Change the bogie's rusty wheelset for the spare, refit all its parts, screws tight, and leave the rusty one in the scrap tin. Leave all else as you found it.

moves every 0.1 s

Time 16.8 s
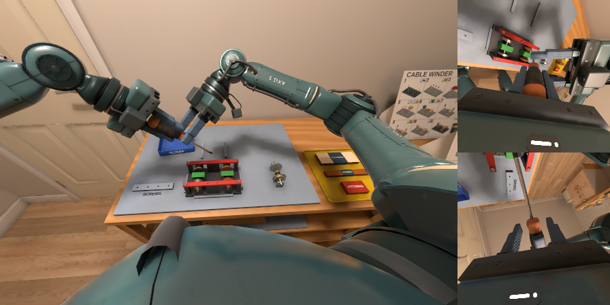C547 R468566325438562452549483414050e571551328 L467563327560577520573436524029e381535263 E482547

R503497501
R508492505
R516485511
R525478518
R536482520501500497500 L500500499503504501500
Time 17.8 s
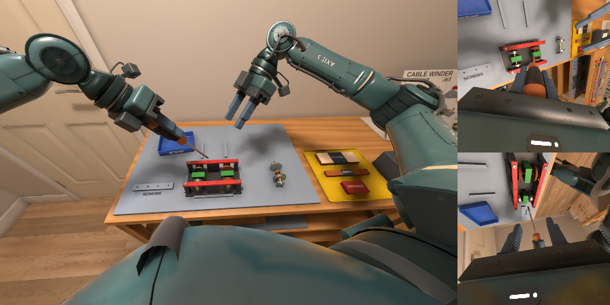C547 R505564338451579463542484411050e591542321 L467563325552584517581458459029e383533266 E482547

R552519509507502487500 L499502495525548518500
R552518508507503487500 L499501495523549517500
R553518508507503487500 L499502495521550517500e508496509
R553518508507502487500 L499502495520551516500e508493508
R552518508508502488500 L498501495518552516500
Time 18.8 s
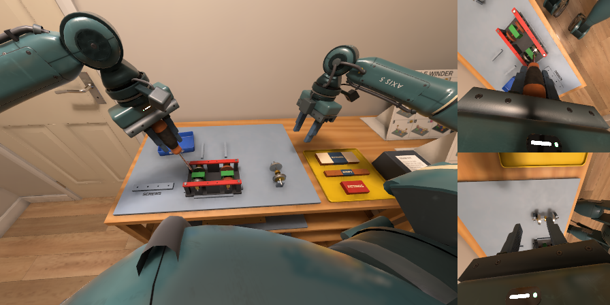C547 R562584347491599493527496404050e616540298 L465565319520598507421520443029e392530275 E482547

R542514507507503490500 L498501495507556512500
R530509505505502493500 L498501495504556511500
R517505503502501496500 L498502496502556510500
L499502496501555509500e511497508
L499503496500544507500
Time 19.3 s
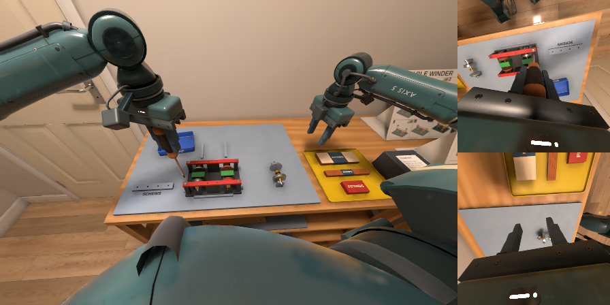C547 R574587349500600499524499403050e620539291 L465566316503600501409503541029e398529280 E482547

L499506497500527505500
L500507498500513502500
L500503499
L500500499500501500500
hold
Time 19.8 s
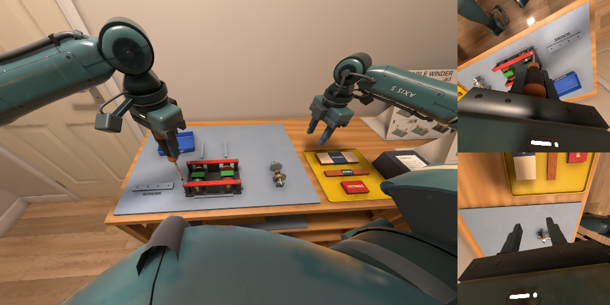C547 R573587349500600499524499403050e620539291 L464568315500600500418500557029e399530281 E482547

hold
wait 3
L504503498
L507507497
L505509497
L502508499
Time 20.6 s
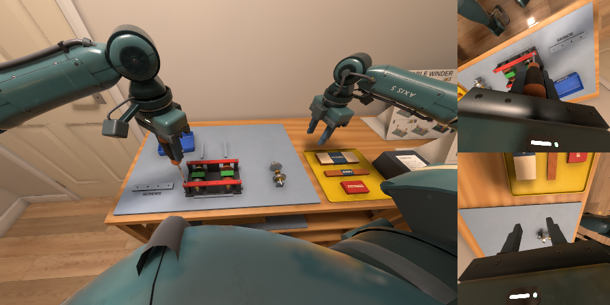C547 R573587349500600499524499403050e620539291 L466571314500600500418500557029e400531282 E482547

L500505500
hold
hold
L500503500500476500500
L500503500500453500500e499497499
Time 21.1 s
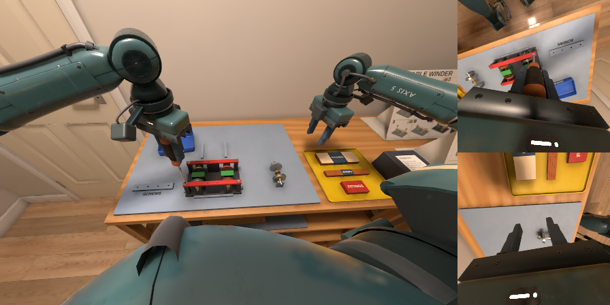C547 R573587349500600499524499403050e620539291 L466571315500600500406500535029e400531282 E482547

L500503500500444500500
L500503501500443500500
L501502501500443500500e500493499
L501502501500443500500
L501502500500444500500
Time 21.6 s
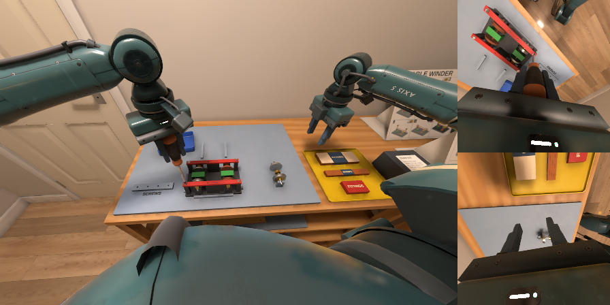C547 R573587349500600499524499403050e620539291 L467571315500600500423500436029e400528281 E482547

L500502501500444500500
L500502501500443500500
L500502501500443500500e500494499
L500502500500443500500
L500502501500443500500
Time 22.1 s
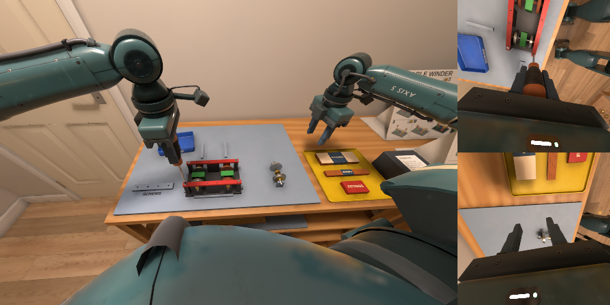C547 R573587349500600499524500403050e620539291 L467571315500600500519500402029e400526281 E482547

L500502501500443500500e501492499
L500502501500443500500
L500502500500444500500
L500502500500444500500
L500502500500443500500e500493498
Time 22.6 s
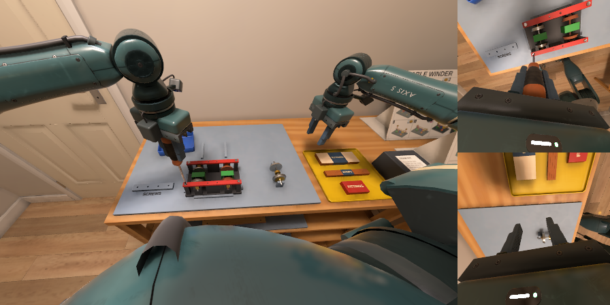C547 R573588349500600499524499403050e620539291 L467572315500600500595501468029e400522280 E482547

L499502500500443500500
L499502500500443500500e500491497
L499502500500443500500
L500501500500443500500
L500501500500444500500e500490497
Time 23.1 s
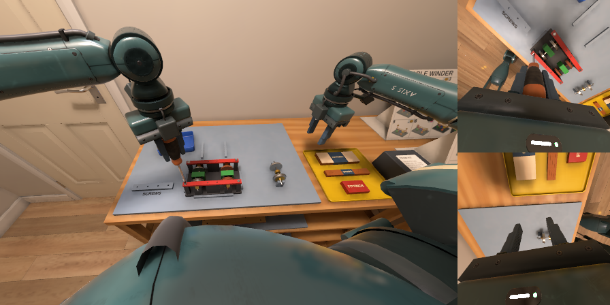C547 R573587349500600499524499403050e620539291 L466571315499600500574500567029e400517279 E482547

L500501500500444499500
L500501499500447499500
L500497499500467500500
L501494500500492500500
L501494500500522499500
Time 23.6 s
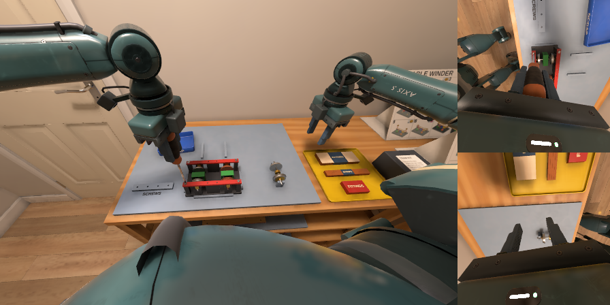C547 R573587349500600499524499403050e620539291 L466570315500600500528500596029e401513278 E482547

L500497501500545499500e499505501
R500500500 L500499501500555500500
L500500500500556500500
L500500500500557500500
L500500500500557500500e501507503
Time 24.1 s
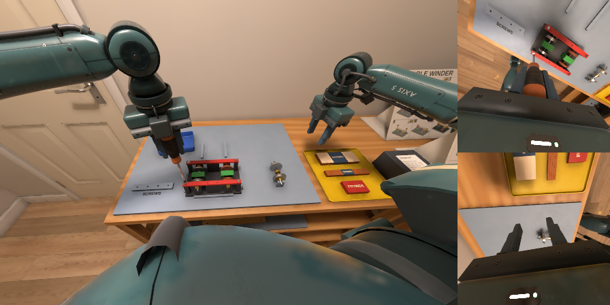C547 R573587349500600499524499403050e620539291 L466569315500600500597500525029e400518279 E482547

L501500501500557500500
L501500500500557500500
L500500499500556500500e500507502
L500500499500556500500
L501500500500557500500
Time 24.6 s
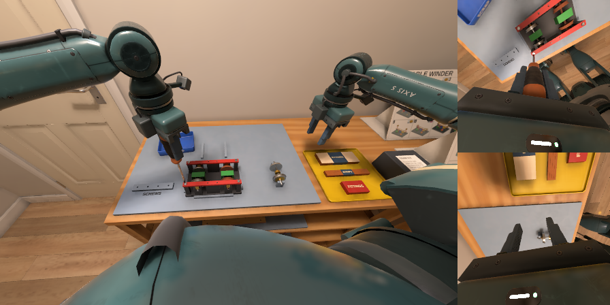C547 R573587349500600499524499403050e620539291 L467570315500600500569500427029e400522280 E482547

L501501500500557500500e501506502
L500500500500557500500
L500500499500557500500
L500500499499556500500
L500500499500556500500e501503501
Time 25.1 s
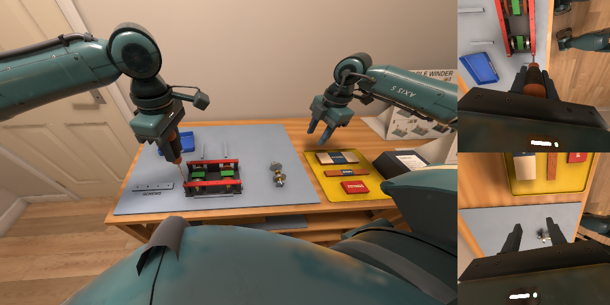C547 R573587349500600499524499403050e620539291 L467570315500600500469500405029e400527281 E482547

L500500500500557500500
L499500500500557500500
L499500500500557499500
L499500499500557499500e499505500
L500500499500557500500
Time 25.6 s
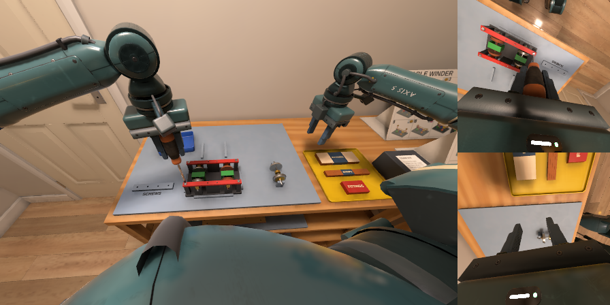C547 R573587349500600499524499403050e620539291 L466570314500600500402500482029e400530281 E482547

L500500500500553500500e501497500
L500504500500533500500e499492498
L499506500e498495498
R500500500501500500500 L500504500e499497499
hold
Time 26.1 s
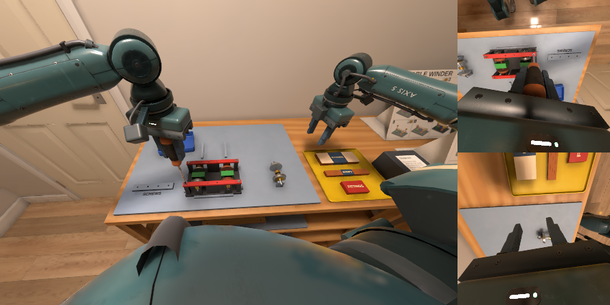C547 R573587349500600500524500403050e620539291 L466571315500600500402500522029e400528281 E482547

L500502500500500500500
hold
L500502500500496500500
L500502500500476500500
L501502500500454500500
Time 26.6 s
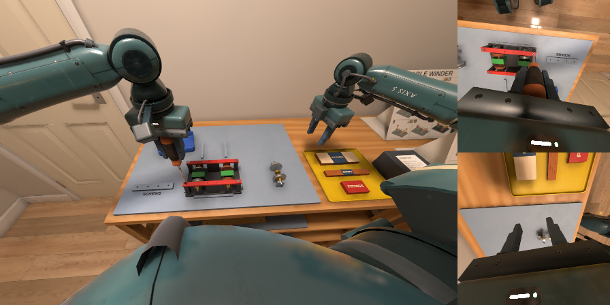C547 R573587349500600500524500403050e620539291 L466571315500600500400500498029e400527281 E482547

L501502500500444500500
L501502501500443500500e500494499
L501502501500442500500
L501502501500442500500
L500502501500442500500e501493499
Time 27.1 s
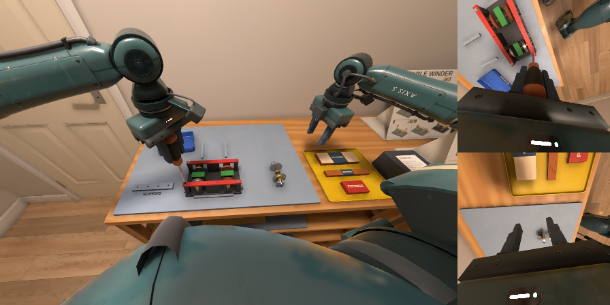C547 R573587349500600500524500403050e620539291 L467571315500600500453500412029e400525281 E482547

L500502500500442500500
L500502500500442500500
L500502501500442500500e500492498
L500502501500442500500
L500502500500442500500
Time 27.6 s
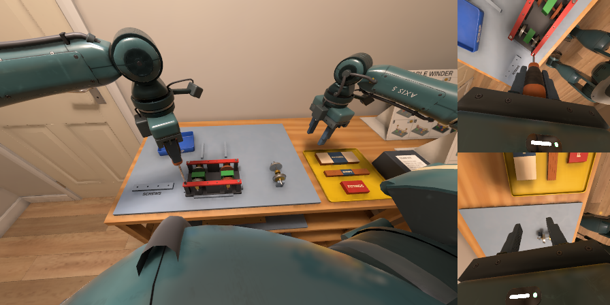C547 R573587349500600500524500403050e620539291 L467571315500600500555500417029e400520280 E482547

L500502500500442500500e501492498
L500503500500442500500
L500503500500442500500
L500503500500442500500e501491498
L500503500500442500500
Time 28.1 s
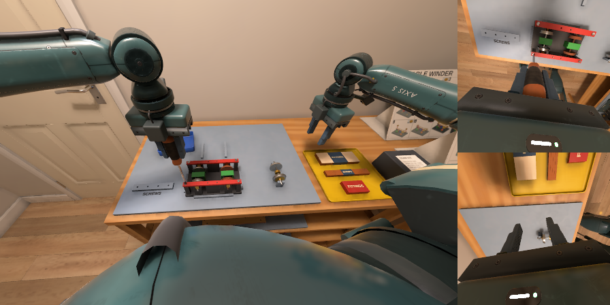C547 R573587349500600500524500403050e620539291 L466571315500600500600500509029e401515278 E482547

R500500500 L500503500500442500500
L500503500500442500500e501491497
L500503500500442499500
L500503500500442499500e502489496
L500502499500446500500
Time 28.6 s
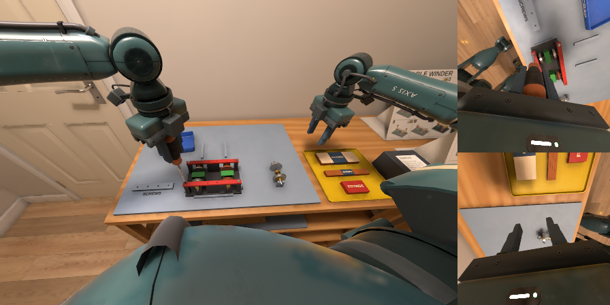C547 R573587349500600500524500403050e621539291 L466571315500600500540500592029e402510277 E482547

L501499499500466500500
L501495500500492500500
L501495500500521499500
L500497500500544499500
L500500500500554500500e497510503
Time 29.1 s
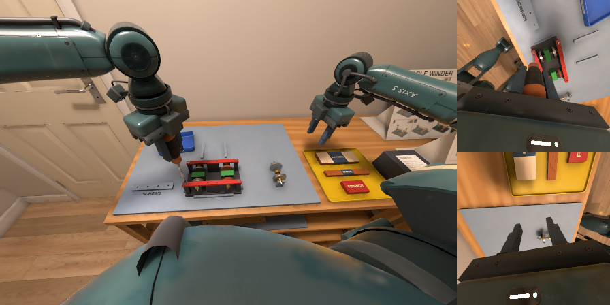C547 R573587349500600500524500403050e621539291 L466570315500600500562500579029e401510277 E482547

L500500501500557500500
L501500501500557500500
L500500501500556500500e499509503
L500500500500557500500
L501500500500557500500
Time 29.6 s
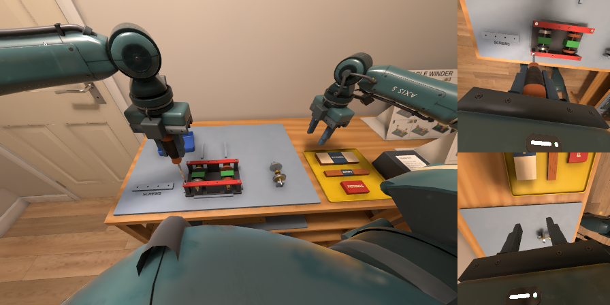C547 R573587349500600500524500403050e620539291 L467570315500600500599500483029e400516278 E482547

L501500499500557500500e501508503
L500500499500557500500
L500500500500556500500
L500500500499556500500e500507502
L500500499500557500500
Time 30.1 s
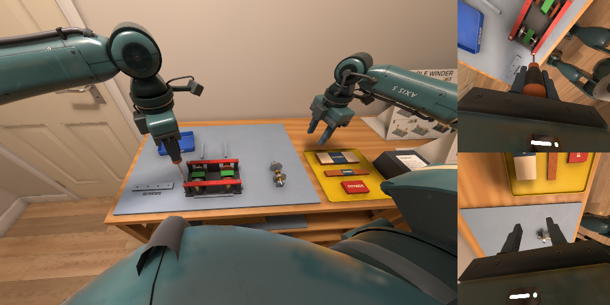C547 R573587349500600500524500403050e621539291 L467570315500600500533500406029e400520280 E482547

L501500499500557500500
L500500499500557500500e500507502
L500500500500557500500
L500500500500556500500
L500500499500556500500e500505501
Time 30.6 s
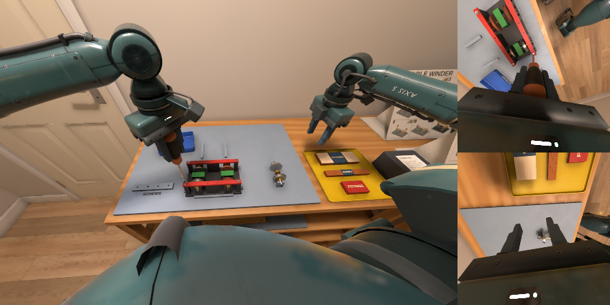C547 R573587349500600500524500403050e621539291 L467570315500600500433500426029e400525281 E482547

L500500499500557499500
L499500500500557499500
L499500500500556500500e500506501
L499501500500553500500
L500504500500533500500
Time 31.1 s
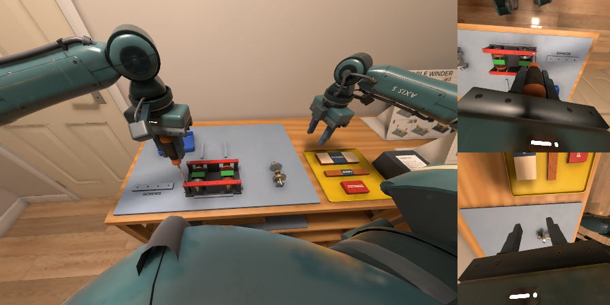C547 R573587349500600500524500403050e620539291 L466571315500600500401500517029e400528281 E482547

L500506500500512500500
L500505500500502500500
hold
hold
L500503500500476500500e500495499
L501503500500452500500
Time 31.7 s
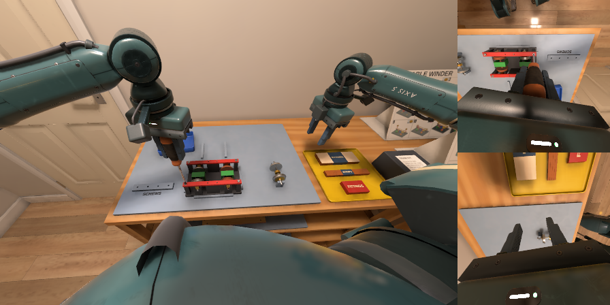C547 R573587349500600500524500403050e621539291 L466571315500600500400500508029e400528281 E482547

L501503501500443500500
L501503501500442500500
L500503501500442500500e500494499
L500503500500442500500
L500503500500442500500
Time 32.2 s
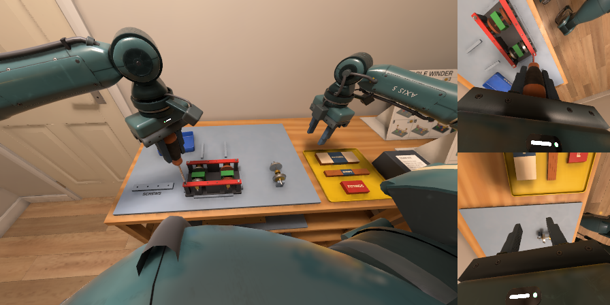C547 R573587349500600500524500403050e620539291 L467571315500600500444500417029e400525281 E482547

L500503501500442500500e500495499
L500503501500442500500
L500503501500442500500e501493499
L500503501500442500500
L500503501500442500500
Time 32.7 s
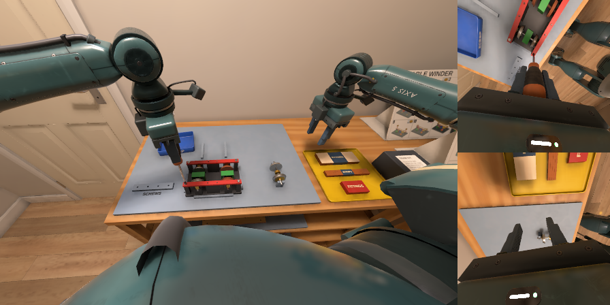C547 R573587349500600500524500403050e620539291 L467571315500600500546500411029e400522280 E482547

L500503500500442500500e500492498
L500503500500442500500
L500503500500442500500
L500503500500442500500e500491497
L500503500500442500500
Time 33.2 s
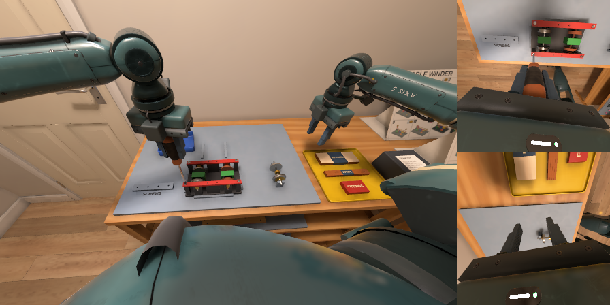C547 R573587349500600500524500403050e621539291 L467571315500600500600500498029e400517279 E482547

L500503500500442500500
L500503500500442500500e500491497
L500503500500442499500
L500503499500442500500
L500502499500446500500e501490496
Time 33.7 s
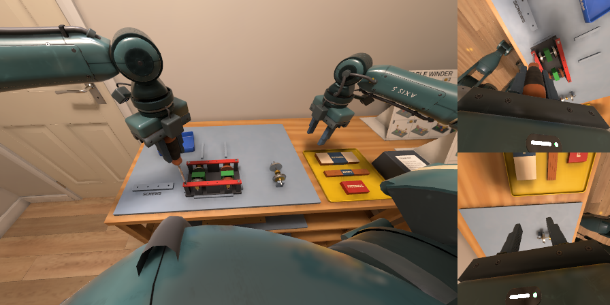C547 R573587349500600500524500403050e621539291 L466571315500600500549500587029e401512278 E482547

L500498499500466500500
L500495500500491499500
L501495500500521499500
L500498501500544500500
L500500501500554500500e499508503
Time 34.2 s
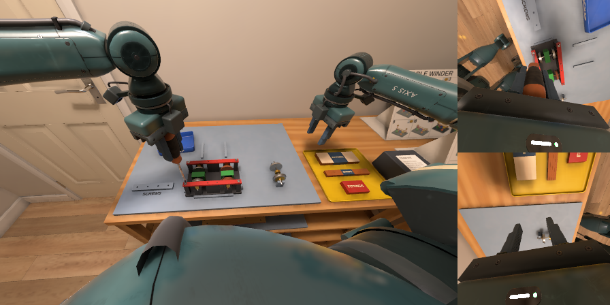C547 R573587349500600500524500403050e621539291 L466570315500600500553500585029e401512277 E482547

L501500500500557500500
L500500500500557500500
L501500500500557500500
L500500500500557500500e499508502
L501500500500557500500
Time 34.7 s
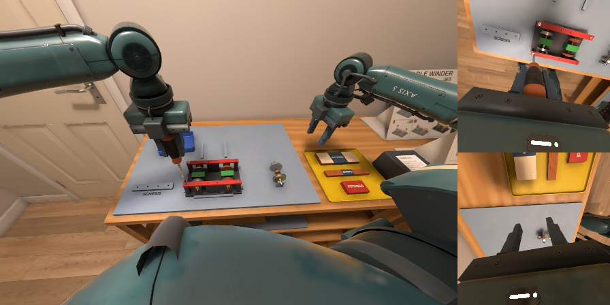C547 R573587349500600500524500403050e621539291 L467570315500600500600500494029e400517279 E482547

R500500500 L500499500500556500500
L500500500499556500500e500507502
L500500499499557500500
L501500499500557499500
L501500499500557499500e500507502
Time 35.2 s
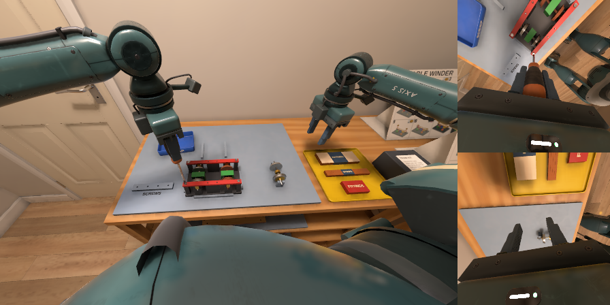C547 R573587349500600500524500403050e620539291 L467569315500600500542500409029e400522280 E482547

L500500500500556500500
L500500500500556500500
L500501499500557500500e500506501
L500500499500557500500
L500500499500557499500
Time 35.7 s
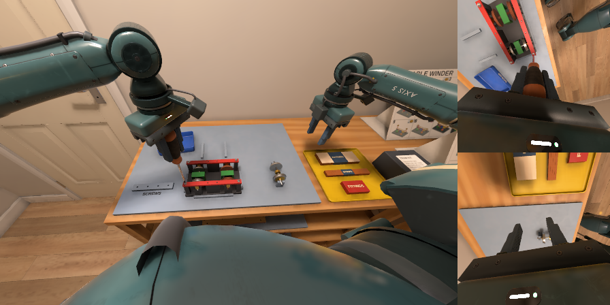C547 R573587349500600500524500403050e620539291 L467570315500600500441500419029e400525281 E482547

L499500500500557499500e500506501
L499500500500556500500
L500500500500556500500
L500501500500553500500e499504500
L499503500500533500500
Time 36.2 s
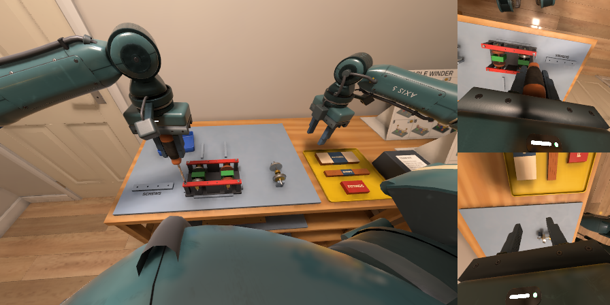C547 R573587349500600500524500403050e620539291 L467570315500600500401500511029e400529281 E482547

L499506500500512500500
L500505500
hold
hold
L500503500500476500500
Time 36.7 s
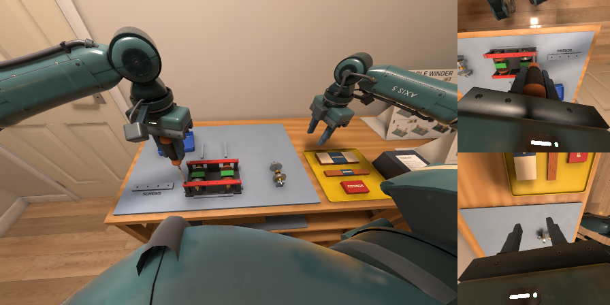C547 R573587349500600500524500403050e620539291 L466571315500600500402500517029e400529281 E482547

L500503500500452500500
L500503500500443500500
L501503501500442500500e500494499
L501503501500442500500
L501503501500442500500
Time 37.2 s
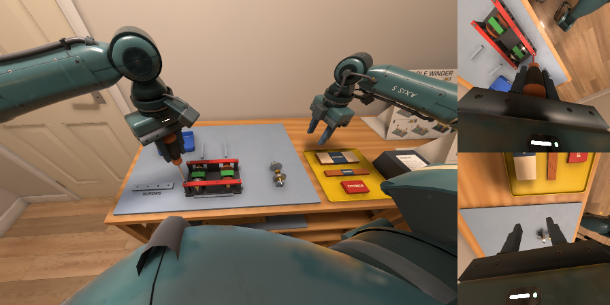C547 R573587349500600500524500403050e620539291 L467571315500600500436500423029e400527281 E482547

L500503501500442500500
L500503501500442500500e500494499
L500503501500442500500
L500503501500442500500
L500503501500442500500e500492498
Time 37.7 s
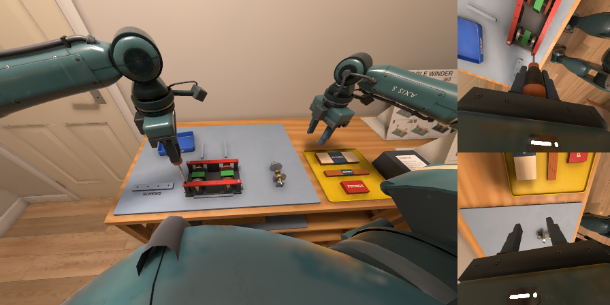C547 R573587349500600500524500403050e620539291 L467571315500600500537500407029e400524281 E482547

L500503500500442500500
L500503500500442500500
L500503500500442500500
L500503500500442500500e500492498
L500503500500442500500
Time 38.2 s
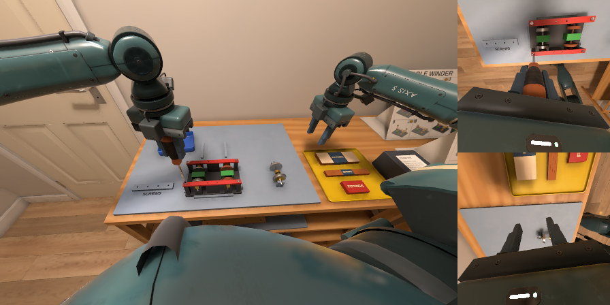C547 R573587349500600500524500403050e620539291 L467571315500600500599500488029e400520280 E482547

L500503500500442500500
L500503500500442500500e499492497
L500503500500442500500
L500503500500442500500
L500503500500442500500e501490497
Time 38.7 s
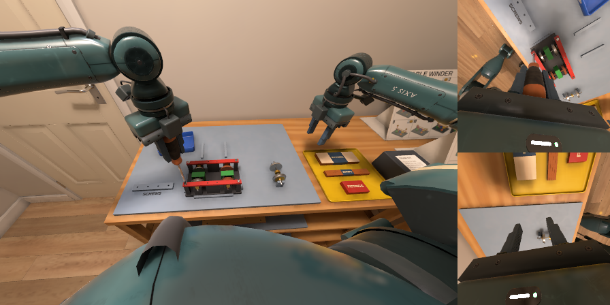C547 R573587349500600500524500403050e620539291 L466571315500600500558500581029e401515279 E482547

L500503499500446500500
L500499499500466500500
L500496500500492499500
L500495500500521499500
L500497500500544500500
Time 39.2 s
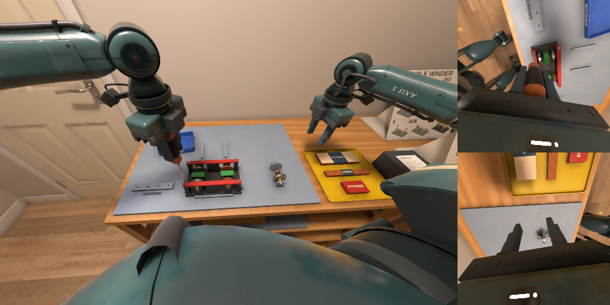C547 R573587349500600500524500403050e620539291 L466570315500600500544500590029e400513277 E482547

L500500501500554500500e500507503
L501500501500556500500
L501500500500557500500
L501500500500557500500
L500500500500557500500e500507502
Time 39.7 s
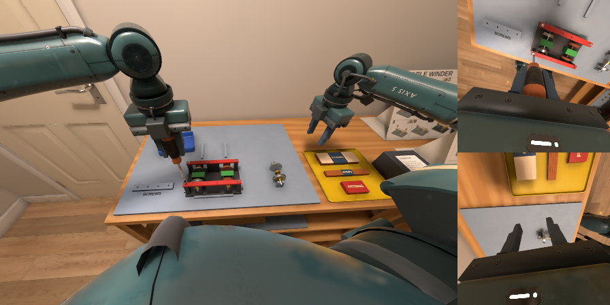C547 R573588349500600500524500403050e621539291 L467570315500600500600500505029e400519279 E482547

L500500500500557500500
L501500500500557500500
L501500500499556500500
L500500499499556500500e501506502
L500500499500557499500
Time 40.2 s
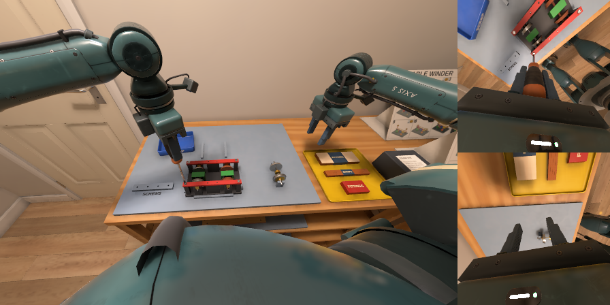C547 R573587349500600500524500403050e620539291 L467570315500600500552500415029e400523280 E482547

L500500499500557499500
L500500500500557500500e500504501
L500500500500557500500
L500500499500556500500
L500500499500556500500
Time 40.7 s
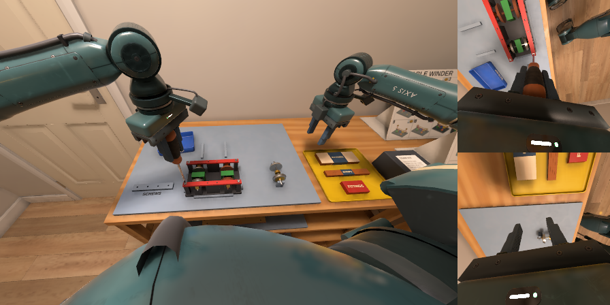C547 R573587349500600500524500403050e620539291 L467570315500600500450500413029e400526281 E482547

L500500500500557500500e500505501
L500500500500557499500
L499500499500557499500
L499500500500557500500e501504501
L500501500500553500500
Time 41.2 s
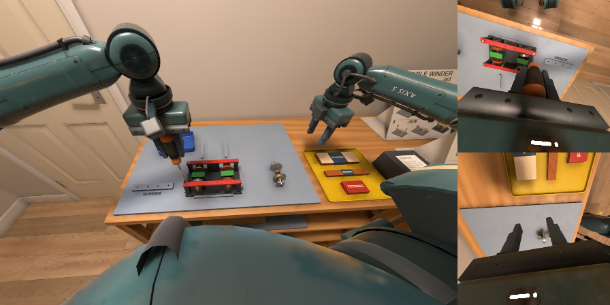C547 R573587349500600500524500403050e621539291 L467570315500600500400500502029e400530281 E482547

L500504500500533500500
L499506500
L500505500
L500504500500500500500
hold
hold
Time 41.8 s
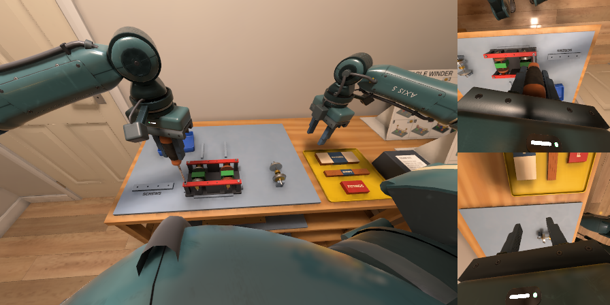C547 R573587349500600500524500403050e620539291 L466571315500600500402500522029e400531282 E482547

L500504500500476500500
L500504500500452500500e499497499
L500504501500443500500e500493499
L501503501500442500500
L501503501500442500500
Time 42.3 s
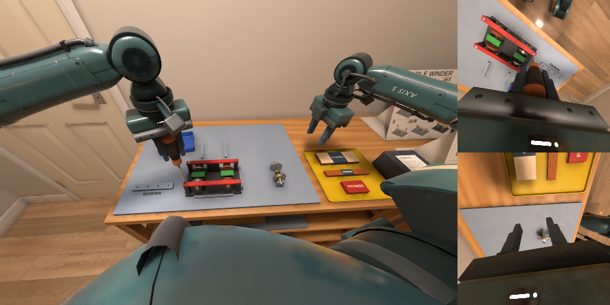C547 R573587349500600500524500403050e620539291 L467571315500600500415500448029e400529281 E482547

L501503501500442500500
L500503501500442500500
L500503501500442500500e500494499
L500503501500442500500
L500503501500442501500
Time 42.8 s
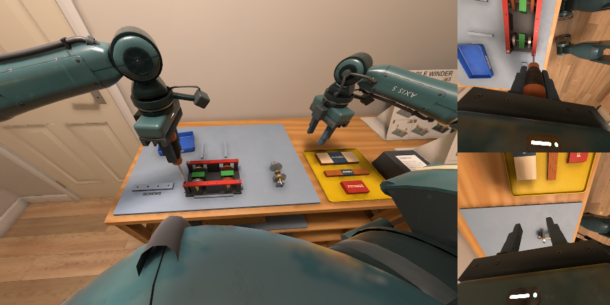C547 R573587349500600500524500403050e620539291 L467571315500600500505500400029e400526281 E482547

L500503501500442501500e501492499
L500503501500442500500
L500503500501442500500
L500503500501442500500
L500503501500442500500e499494498
